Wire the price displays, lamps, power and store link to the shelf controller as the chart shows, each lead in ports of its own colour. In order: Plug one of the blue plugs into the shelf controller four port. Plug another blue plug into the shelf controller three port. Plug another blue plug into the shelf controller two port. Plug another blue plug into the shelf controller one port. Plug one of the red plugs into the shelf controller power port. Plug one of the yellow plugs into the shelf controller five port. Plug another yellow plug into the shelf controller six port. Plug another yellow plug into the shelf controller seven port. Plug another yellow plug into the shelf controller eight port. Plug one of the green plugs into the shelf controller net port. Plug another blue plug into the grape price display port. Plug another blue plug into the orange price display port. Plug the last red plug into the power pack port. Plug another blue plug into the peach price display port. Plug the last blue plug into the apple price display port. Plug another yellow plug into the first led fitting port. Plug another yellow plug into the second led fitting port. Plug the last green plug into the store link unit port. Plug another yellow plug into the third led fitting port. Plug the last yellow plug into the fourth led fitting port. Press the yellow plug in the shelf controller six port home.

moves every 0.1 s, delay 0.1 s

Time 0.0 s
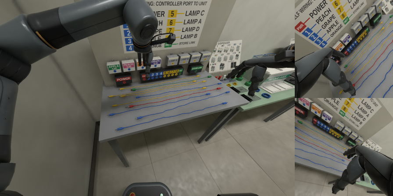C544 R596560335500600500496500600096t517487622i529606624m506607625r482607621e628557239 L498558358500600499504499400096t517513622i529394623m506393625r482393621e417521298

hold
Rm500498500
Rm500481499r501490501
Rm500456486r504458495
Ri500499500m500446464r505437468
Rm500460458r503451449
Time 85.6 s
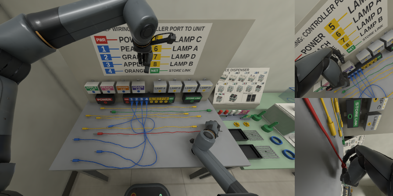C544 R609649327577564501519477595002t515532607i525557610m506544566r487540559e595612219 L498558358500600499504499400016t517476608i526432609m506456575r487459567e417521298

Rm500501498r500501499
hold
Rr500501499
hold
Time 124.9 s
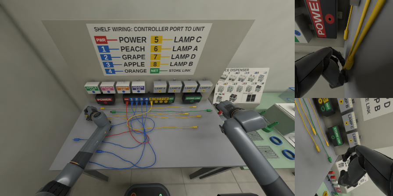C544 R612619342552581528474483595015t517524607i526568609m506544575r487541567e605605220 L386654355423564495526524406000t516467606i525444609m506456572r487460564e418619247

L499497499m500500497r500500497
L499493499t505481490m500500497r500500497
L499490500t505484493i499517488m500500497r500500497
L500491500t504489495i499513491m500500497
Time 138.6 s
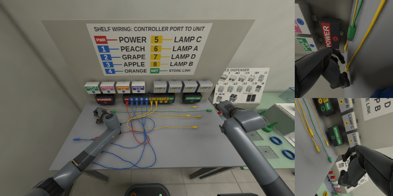C544 R612619342552581528474483595015t517524607i526568609m506544575r487541567e605605220 L407652350424565496525524406016t517476608i526432609m506456575r487460566e413617248

L500507500
R500500500 L499506500
Lt503501501
Lt504501501
hold
Lt505502502
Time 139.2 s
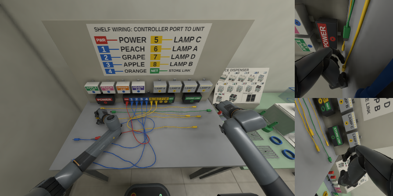C544 R612619342552581528474483595015t517524607i526568609m506544575r487541567e604605221 L407654350423564496525524406015t514475607i526432609m506456575r487460566e413617248

Lt506502502
hold
Lt507502502
hold
Lt507502502
Lt504499501i500503500
Lt502496501i499505500
Lt502496500i500505500
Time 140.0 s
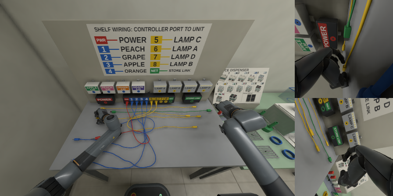C544 R612619342552581528474483595015t517524607i526568609m506544575r487541567e604605221 L407653350423564496525524406015t516475607i526432609m506456575r487460566e413617249

Lt502496500i499505500
Li499505500
Li499505500
Lt502498501i500505500
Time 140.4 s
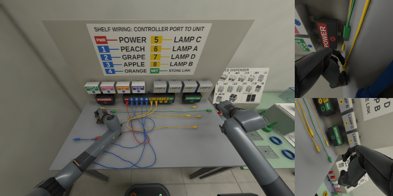C544 R612619342552581528474483595015t517524607i526568609m506544575r487541567e604605221 L407654350423564496525524406008t515471607i525438609m506456575r487460566e413617248

Lt502497501i500506500
Lt501497500
Lt501496500i499506500
Lt501496500
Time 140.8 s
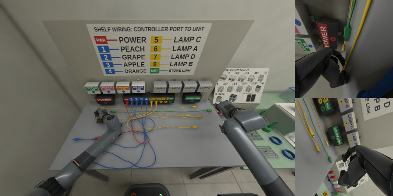C544 R612619342552581528474483595015t517524607i526568609m506544575r487541567e604605221 L407653350423564497525525406003t516469608i525442610m506456575r487460566e413617248

Lt501498499i500504498
Lt502490495i499511493m500500498r500500498
Lt503483490i499517488m500500497r500500497
L498504498t503481489i498519486m500500497r500500497
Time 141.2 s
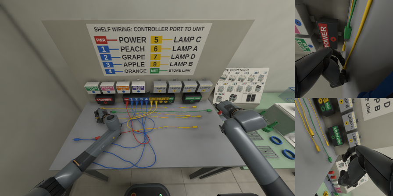C544 R612619342552581528474483595015t517524607i526568609m506544575r487541567e604605221 L407653350423564497525525406000t517466607i525443609m506456574r487460566e413617248

L499501498i498520486m500500497r500500497e497499501
L499498498t505481490m500500497r500500497e496498501
L499493499m500500497r500500497
L499490499t506483491i498519487m500500497r500500497
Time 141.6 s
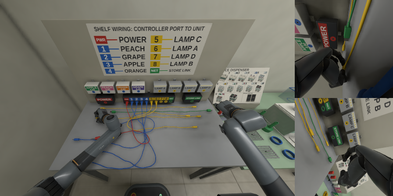C544 R612619342552581528474483595015t517524607i526568609m506544575r487541567e605605220 L407653350424564496525524406000t514465607i525443610m506456570r487459562e412617248

L500493499t506487494i499515490m500500497
L500497500t505492496i499511493m500500497r500499497
Lm500500497
Lm500500497
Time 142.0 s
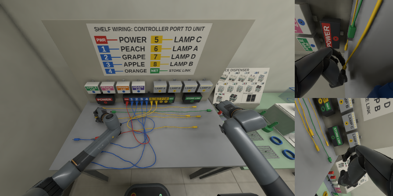C544 R612619342552581528474483595015t517524607i526568609m506544575r487541567e605605220 L407650350424564496525524406000t515466607i525443610m506456566r487459558e412616248

Lm500499498r500499499
hold
hold
L500493500
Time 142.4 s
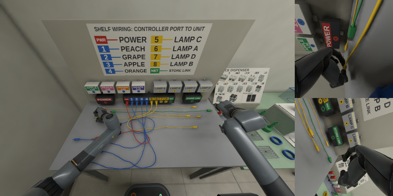C544 R612619342552581528474483595015t517524607i526568609m506544575r487541567e605605220 L407650350424564496525524406000t517467607i525444610m506455563r487458557e412616248

L501483500
L506471499499503501500
L514462499497507503500
L527459499495512504500
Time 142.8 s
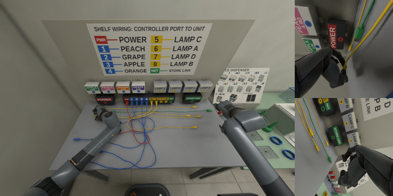C544 R612619342552581528474483595015t517524607i526568609m506544575r487541567e605605220 L408643350423564497523523405001t517467607i525444610m506455563r486458556e411616248

L538458499494518506500e493495507
L543459499493521507500t502490496i499511493r500499500e493493510
L544460499492522507500t503488494i499513491e497494514
L545463499492522507500t503486493i499515490e500494517
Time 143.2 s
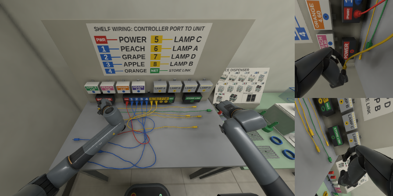C544 R612619342552581528474483595015t517524607i526568609m506544575r487541567e605605220 L420626350420559509501517401001t517467607i525444610m506455563r486458556e408614251

L546468499492521507500t504484492i499516488e503495519
L547475500492521506500t504482491i499518487e507495521
L547482501493520506500t505480489i499520485e509496521
L548489502494520506500e511496521
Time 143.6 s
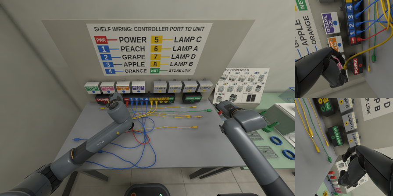C544 R612619342552581528474483595015t517524607i526568609m506544575r487541567e605605220 L443609352421553532463502407000t516466607i525444610m506455563r486457556e410611259

L549495503493520506500
L549502503493519505500
L550509504494518505500
L551517504494517505500
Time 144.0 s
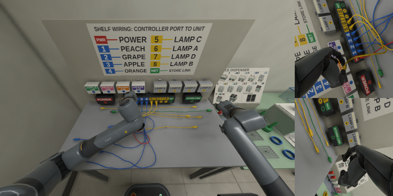C544 R612619342552581528474483595015t517524607i526568609m506544575r487541567e605605220 L466607354429550550437488423000t515466607i525444610m506455563r486457556e415610268

L552523505494517505500
L552526505494517504500
L553528506494517504500
L553529506494517504500
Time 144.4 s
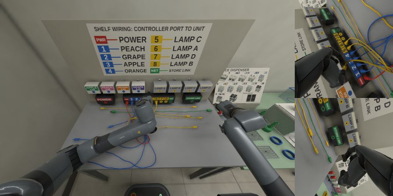C544 R612619342552581528474483595015t517524607i526568609m506544575r487541567e605605220 L489616357440550563421476443000t515466607i525444610m506455563r486457556e425609275

L552529506494517504500
L549528507495516504500
L544527509495514503500
L535524514496511502500
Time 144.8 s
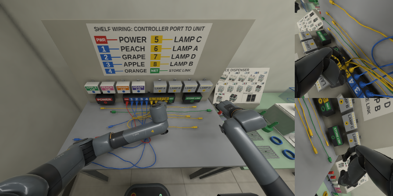C544 R612619342552581528474483595015t517524607i526568609m506544575r487541567e605605220 L513628360453551572412466467000t515466607i525444610m506455563r486457556e437607282

L525521518497509502500
L514518522498506501500
L506515524
L500511520
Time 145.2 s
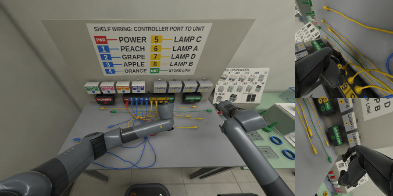C544 R612619342552581528474483595015t517524607i526568609m506544575r487541567e605605220 L525638368461553575410461481000t515466607i525444610m506455563r486457556e446603286

L499506513
L498503507t506482491i498519486
Lt506486494i499515489m500500499r500500499
Lt505491496i499511492
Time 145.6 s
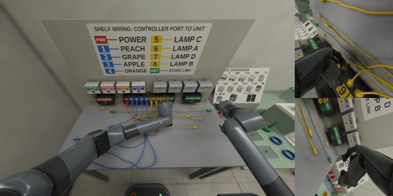C544 R612619342552581528474483595015t517524607i526568609m506544575r487541567e605605220 L526641374461553575410461481000t515466607i525444610m506455563r486457556e448602288

hold
Li499510493
Lt503491496m500500501r500500501
hold
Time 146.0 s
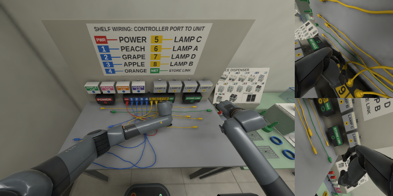C544 R612619342552581528474483595015t517524607i526568609m506544575r487541567e605605220 L526641374462553575410461481001t517467608i525444609m506455562r486457555e448602288

hold
hold
hold
hold
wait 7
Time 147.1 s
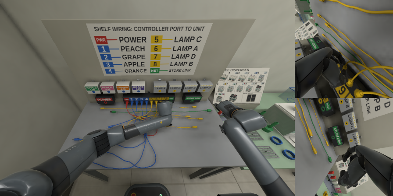C544 R612619342552581528474483595015t517524607i526568609m506544575r487541567e605605220 L525641374461553575410461481001t517467608i525444609m506455563r486457556e448602288

hold
hold
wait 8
L501499505496499500500
L502498509493498500500
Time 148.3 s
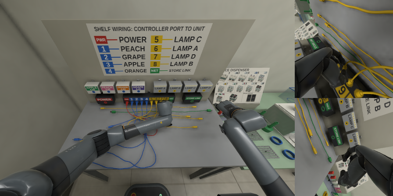C544 R612619342552581528474483595015t517524607i526568609m506544575r487541567e605605220 L525641374461553575410462481001t517467608i525444609m506455563r486457556e448602288

L502498508495498499500t502490496i499511493
L501499506t501491496i499510493
L500499505500500500500
L500499504t502491496
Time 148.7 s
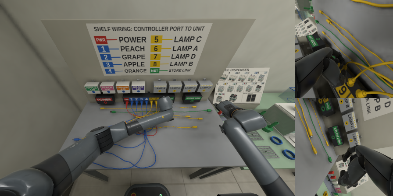C544 R612619342552581528474483595015t517524607i526568609m506544575r487541567e605605220 L526641377460559570410461482001t517467608i525444609m506455563r486457556e451599290

L499500505
L500500505
Lt503488495
Lt503486493i499510494
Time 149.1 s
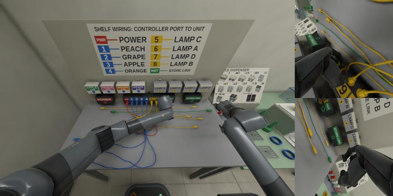C544 R612619342552581528474483595015t517524607i526568609m506544575r487541567e605605221 L526641379460559570410461482001t517468608i525446607m506455563r486457556e453598291

Lt503483491i499511493
Lt503481490i499513492
L500500502t504479489i499515491
Lt504477487i499516489
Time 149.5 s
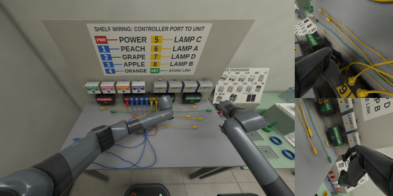C544 R612619342552581528474483595015t517524607i526568609m506544575r487541567e605605221 L526641379460559570410461482001t517468609i525446607m506455563r486457556e453598291

hold
Li499515490
Lt505477486
hold
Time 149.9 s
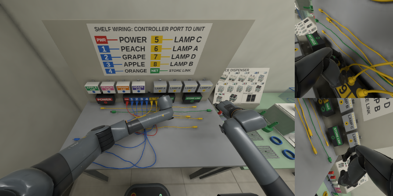C544 R612619342552581528474483595015t517524607i526568609m506544575r487541567e605605221 L526641379460559570410461482001t516468609i525447607m506455563r486457556e453598291

hold
L502499502502502500500
L502498503504503500500
L501498505504503500500
L500499507503503500500t505476485i499514491
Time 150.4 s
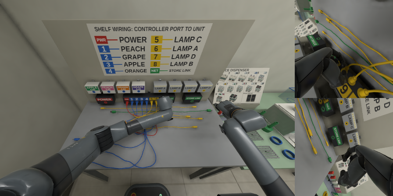C544 R612618342552581528474483595015t517524607i526568609m506544575r487541567e605605221 L526640380462556573410461482001t516469609i524447607m506455563r486457556e452598291

L500500509502502500500
L500501510
Lt505477485i499512494
L499502508
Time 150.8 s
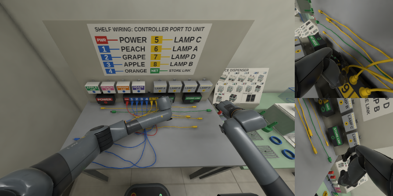C544 R612618342552581528474483595015t517524607i526568609m506544575r487541567e605605221 L526640382463554575409462483000t515469609i524449605m506455563r486457556e452598292

Lt506476484i499510497
L500502504500500500500t505481490i499512493
Lt505485493i499514492
L498501503i499514491
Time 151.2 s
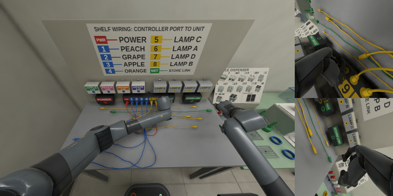C544 R612619342552581528474483595015t517524607i526568609m506544575r487541567e605605221 L526640382464554576409462484000t515457604i524453605m506455563r486457555e451598291

Lt506485492i499514491
Lt505489495i499508495m500500501r500500501
Lt505492497i500505498m500500502r500501502
L500501501500500500500t505494498i500503499m500501503r500501504
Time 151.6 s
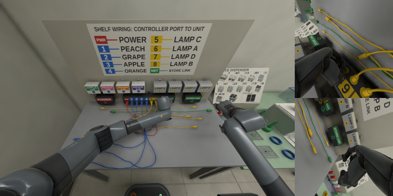C544 R612619342552581528474483595015t517524607i526568609m506544575r487541567e605605221 L526640382464554576409462484000t514458606i524454606m506455564r486457556e451598291

Lt504494498i500502499m500501503
Lt504495497i500502498m500501503r500500503
Lt504493496i500504496m500500502r500500503
Lt504490493i499508493r500500502
Lt504486491i499511491m500499498r500499499
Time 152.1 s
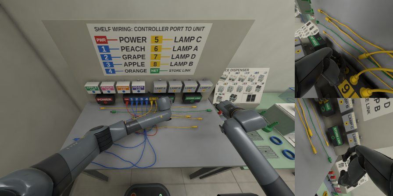C544 R612619342552581528474483595015t517524607i526568609m506544575r487541567e605605221 L526640382464553577409462484000t514458606i524452607m506456568r487459560e451598291

Lt504490493i500508493m500500497r500499497
L499500501t503496498i500503498m500500497
L499500499t503501500i500498501m500500497r500499498
L499500495t502505502i500495503m500500497r500499498
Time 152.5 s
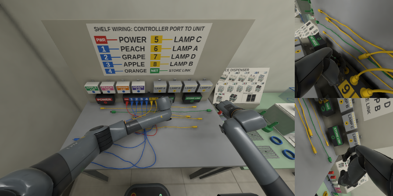C544 R612619342552581528474483595015t517524607i526568609m506544575r487541567e605605220 L526640381464553577409462484000t513457605i524452606m506456565r487458557e451598291

L499500490m500499500r500499500
L500500486m500500503r500501502
L501500484t501497498i500503498m500500504r500501504
L501500484t502488493i499511492m500501503r500501503
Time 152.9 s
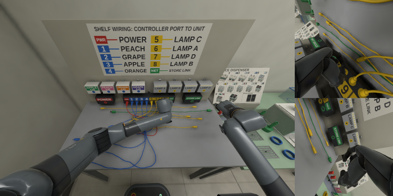C544 R612619342552581528474483595015t517524607i526568609m506544575r487541567e605605220 L526640377464554576409462484000t515461606i524448608m506455565r487458557e449600289

L500501484t504482488i499516487m500500501r500500501
L500500486t503486492i499512491m500500497r500499498
L500500490t503493497i499506496
L500500494t503499500i500501499m500500497r500499498
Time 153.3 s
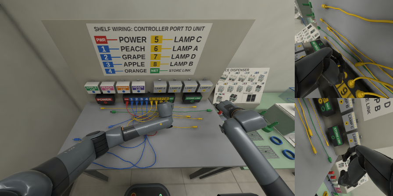C544 R612619342552581528474483595015t517524607i526568609m506544575r487541567e605605220 L527640370464554576409462484000t513455602i524453604m506456565r487458558e447603287

L500500497t502504502i500497502m500500497r500499498
Lt501506503i500495503m500499498r500499498
Lt501505502m500500501r500501500
Lm500500504r500502503
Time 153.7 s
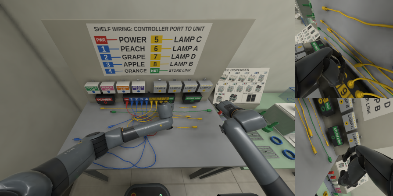C544 R612619342552581528474483595015t517524607i526568609m506544575r487541567e605605220 L527640369464554576409462484000t514460605i524449607m506455562r486456556e446603286

Lt502493496i499507495m500501505r500502504
Lt504484491i499515489m500500503
Lt504482490i499516488m500500499r500499500
Lt503489494i499509494m500500497r500499497
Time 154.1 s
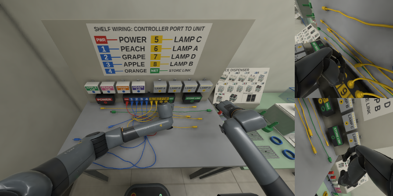C544 R612619342552581528474483595015t517524607i526568609m506544575r487541567e605605220 L527640369464554576409462484000t514456603i524452605m506456567r487459560e446603286

L500500500500501499500t504494497i500505497m500500498r500500498
L500501500499502496500t501504501i500496501m500500502r500501501
L499502500498504492500t500516505i502482504m500501507r500501505
L498504500497508487500t500524504i502475504m500500509r500500507
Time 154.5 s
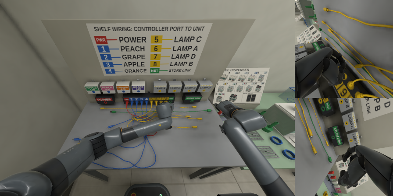C544 R612619342552581528474483595015t517524607i526568609m506544575r487541567e605605220 L527640369468556577407466486000t513457603i524451605m506456566r487459559e445604286

L498506499496512482500t502520504m500500507r500501506
L497507500495513480500t502511501i501491501r500501505
L497506501495513479500t502503500
L497507500495514479500t501500500i500501500r500500501
